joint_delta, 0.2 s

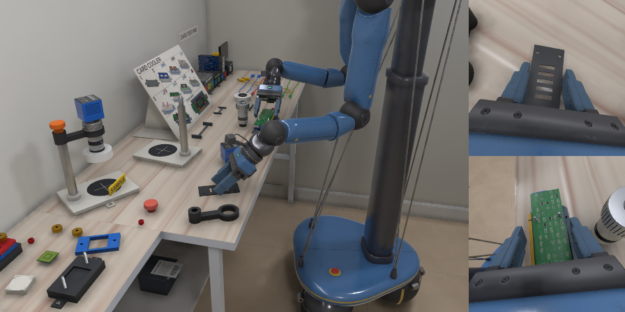R joints -4 -14 118 48 -87 111, 380 -27 57, 15 76 -63, 98 -20 0, 68. L joints 35 -2 101 20 -57 153, 520 447 19, 71 15 -68, 21 -98 0, 51. Torso joints 706. Base. Camera 387 1491 646, 7 -89 -45, -100 -7 -2

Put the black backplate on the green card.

R500501511500492509505 L499500514496488506494 B500500500
